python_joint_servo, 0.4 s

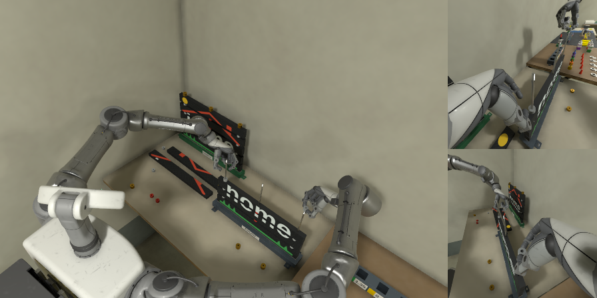R joints 76 80 -62 75 137 -78 -19, 640 -401 336, -33 37 -87, 74 67 0, 5, tips 17 37 122, 18 67 124, 7 48 73, -11 44 65. L joints 93 42 -88 77 134 -43 -1, 709 -9 239, -37 -33 -87, -67 74 0, 15, tips 16 -29 122, 17 -73 124, 7 -47 80, -11 -43 71. Torso joints 701. Base. Camera -131 -519 1270, 62 39 -68, 56 -83 4
right.servo_j([1.331, 1.391, -1.083, 1.315, 2.396, -1.354, -0.340])
right.gripper.move(0.005)
right.move_thumb(0.017, 0.037, 0.122)
right.move_index(0.018, 0.067, 0.124)
right.move_middle(0.007, 0.048, 0.073)
right.move_ring(-0.011, 0.044, 0.065)
left.servo_j([1.628, 0.729, -1.530, 1.344, 2.336, -0.746, -0.024])
left.gripper.move(0.015)
left.move_thumb(0.016, -0.029, 0.122)
left.move_index(0.017, -0.073, 0.124)
left.move_middle(0.007, -0.047, 0.080)
left.move_ring(-0.011, -0.043, 0.071)
torso.move(0.701)
base.move(0.000, 0.000, 0.000)

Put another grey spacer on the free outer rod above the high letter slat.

right.servo_j([1.314, 1.393, -1.082, 1.330, 2.396, -1.336, -0.345])
right.gripper.move(0.000)
right.move_thumb(0.016, 0.040, 0.122)
right.move_index(0.018, 0.064, 0.122)
right.move_ring(-0.011, 0.045, 0.065)
